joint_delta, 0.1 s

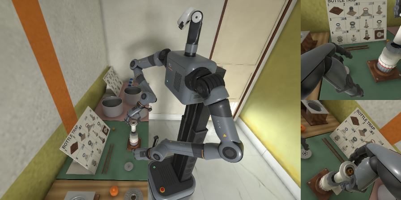R joints 48 56 -104 132 -2 -79 111, 368 -78 245, 0 0 -100, 100 0 0, 53, tips 16 11 123, 27 80 125, 6 80 124, -14 42 56. L joints -12 46 -48 108 18 -17 53, 364 98 128, -10 -56 -82, -99 17 1, 58, tips 16 4 124, 28 -97 125, 6 -44 75, -13 -40 66. Torso joints 878. Base. Camera 501 663 930, -28 -79 -54, -95 30 4

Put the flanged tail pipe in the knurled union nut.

R497497500492497506502485t501516498i499492499m500492498r500500501 L500500500500500500500499t500500500i500500500m500500500r500500501 B500500500
